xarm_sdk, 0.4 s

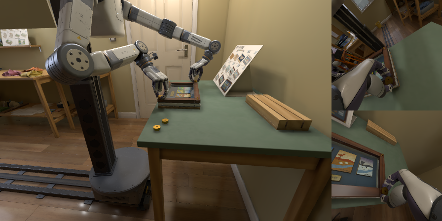R 312 -206 862, 0 0 -100, 79 -61 0, 19, tips 16 29 125, 24 63 126, 6 62 125, -11 43 56, -22 42 51. L 554 94 862, 0 0 -100, 100 -2 0, 19, tips 15 -29 124, 24 -63 125, 6 -63 126, -10 -43 56, -22 -42 50. Base. Camera 303 -887 1078, 4 92 -40, 100 -6 -3
right.set_servo_cartesian([311.7, -205.8, 862.4, 180.0, 0.1, 52.1])
right.set_gripper_position(164)
right.move_thumb(16.5, 28.7, 124.6)
right.move_index(24.0, 62.5, 126.5)
right.move_middle(6.0, 61.8, 125.4)
right.move_ring(-10.6, 42.8, 55.6)
right.move_little(-22.0, 41.6, 50.8)
left.set_servo_cartesian([553.9, 94.4, 862.3, 179.9, -0.2, 88.7])
left.set_gripper_position(169)
left.move_thumb(14.9, -28.8, 124.3)
left.move_index(24.4, -63.1, 125.2)
left.move_middle(5.6, -62.7, 125.7)
left.move_ring(-10.1, -43.4, 55.5)
left.move_little(-21.8, -41.7, 50.4)
base.move(0.0, 0.0, 0.0)

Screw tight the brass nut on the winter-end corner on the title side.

right.set_servo_cartesian([311.4, -205.0, 865.0, 180.1, 0.4, 100.5])
right.set_gripper_position(341)
right.move_thumb(15.6, 19.8, 124.6)
right.move_index(23.6, 74.7, 125.5)
right.move_middle(6.4, 72.5, 125.5)
right.move_ring(-10.6, 41.3, 59.6)
right.move_little(-21.5, 40.1, 53.8)
left.set_servo_cartesian([553.5, 94.2, 864.5, 179.6, -0.1, 136.8])
left.set_gripper_position(309)
left.move_thumb(15.8, -22.2, 124.4)
left.move_index(24.3, -71.2, 125.1)
left.move_middle(5.6, -72.1, 125.7)
left.move_ring(-10.1, -41.9, 59.5)
left.move_little(-21.8, -40.2, 53.4)
base.move(0.1, 0.0, 0.0)
